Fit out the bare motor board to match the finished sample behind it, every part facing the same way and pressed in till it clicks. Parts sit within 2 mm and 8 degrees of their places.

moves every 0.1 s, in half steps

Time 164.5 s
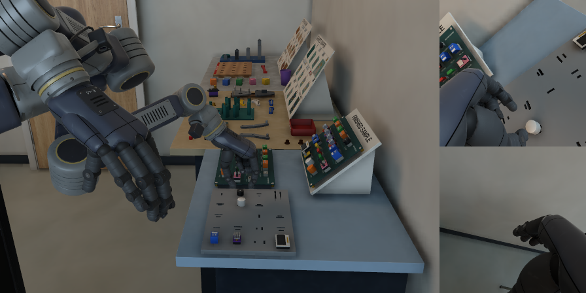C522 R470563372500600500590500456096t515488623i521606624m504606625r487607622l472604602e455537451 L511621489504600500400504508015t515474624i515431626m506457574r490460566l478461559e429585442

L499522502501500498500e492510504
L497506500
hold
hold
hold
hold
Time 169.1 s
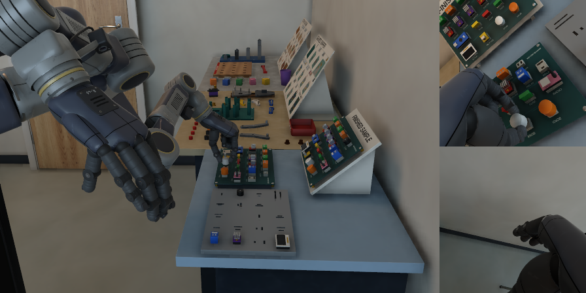C522 R470563372500600500590500456096t515488623i521606624m504606625r487607622l472604602e455537451 L502626539504600503400503507007t515469625i515440626m507455562r490457556l478458551e461593471

L497512500
L497508500
L498502499
hold
hold
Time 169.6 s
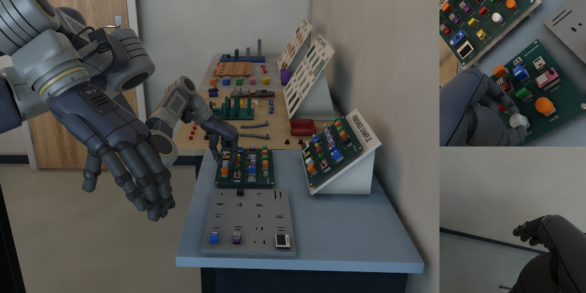C522 R470563372500600500590500456096t515488623i521606624m504606625r487607622l472604602e455537451 L501628539503600503400503507007t515469625i515440626m507455562r490457556l478458551e460594471

Lt502481494i503518493m500500501r500500501
L498502499t504469487i506530485m500500502l501500501
L498514499t505461480i508538478m500500501
L496524499t505460480
L496522499t506460479r500500499
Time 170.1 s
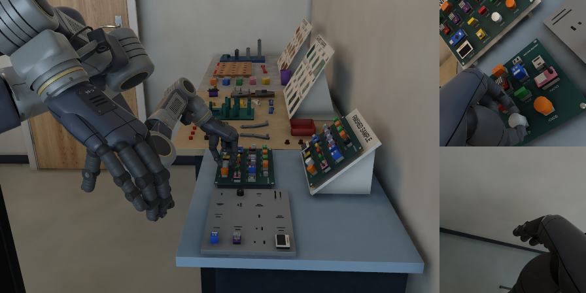C522 R470563372500600500590500456096t515488623i521606624m504606625r487607622l472604602e455537451 L501629539504600503400504507005t514468624i516440625m507455564r490457557l478458551e459594471

L498516499t507461480i508539477m500500499
L500502500l500500499
L499490502
L499488502e510490501
Le507490498
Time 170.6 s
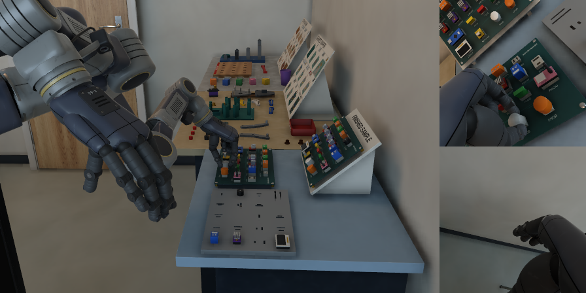C522 R470563373500600500590500456096t515488623i521606624m504606625r487607622l472604602e455537451 L501629539503600503400503508005t516468624i516441625m507455563r490457556l478458551e460594471

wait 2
Lt503469487i505530485
L498494499t501489497i502511497
L498496499t500501500i500499500
Lt500502500i499498500
Lt500502499i499497499
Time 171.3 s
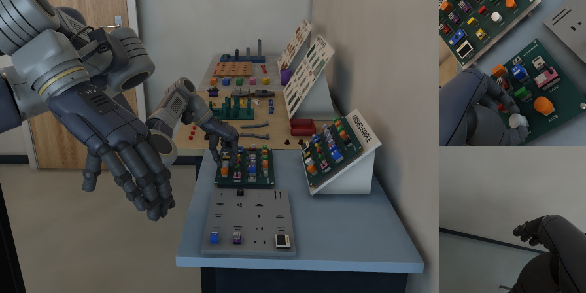C522 R470563373500600500590500456096t515488623i521606624m504606625r487607622l472604602e455537451 L502629539504600503400504507009t516471625i516439626m507455563r490457556l478458551e460593471

L497496500t500503499i500496499
L497494500t499505500i499494500m500501505r500502504l500501504
L498490499t499503500i499496500m500501506r500501504l500501503
L498480499m499500506r500502507l501502506
L498472496t499497500i500502500m499500508r500501507l501502506
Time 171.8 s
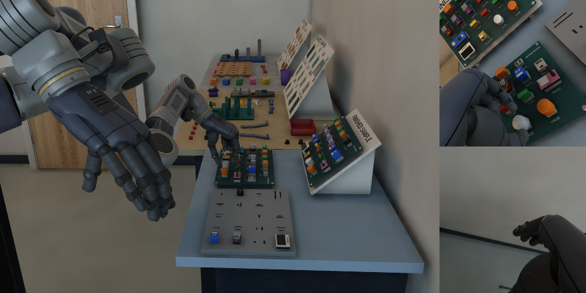C522 R470563372500600500590500456096t515488623i521606624m504606625r487607622l472604602e455537451 L502626539504600503400503507015t516475624i515433625m507456568r490459560l478460554e461593471

L499468473t500492499i501507499m500500505r500501505
L500468448t500497500i500502500m500500504r500500503
L502474420t501491498i501508498m500500501r500500501e460484435
L504480402t501483494i502517494m500500497r500500497l501499498e442482423
L504488396497500500500t500498500i500502500m499500500r500500499l500499500e426484423
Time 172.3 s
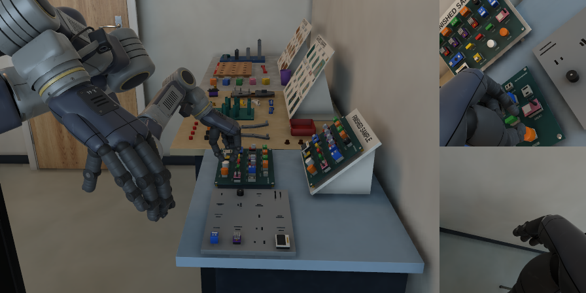C522 R470563372500600500590500456096t515488623i521606624m504606625r487607622l472604602e455537451 L502619523504600503400503507000t516463622i516444623m506457573r490460565l479461559e453589458

L504492396t499508503i499491503m500500501r500500501l500500501e419482429
L504494396e412480437
L505494395i499494501e410480445
L505496395e411480457
L505500395497500500500t500501500e416478466
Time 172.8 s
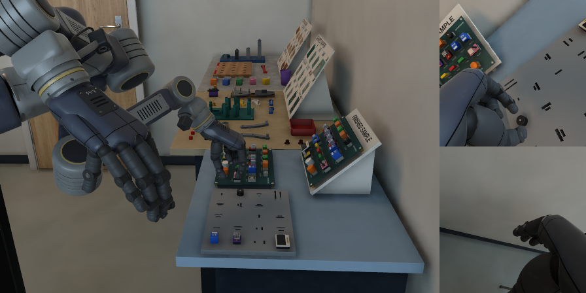C522 R470563372500600500590500456096t515488623i521606624m504606625r487607622l472604602e455537451 L504617493504600502400503507010t515471625i515436625m506456574r490460566l479461560e428584441

L505502395e422476474
L505502395e429476479
L504504396e438476484
L504506399498500499500
L505510407
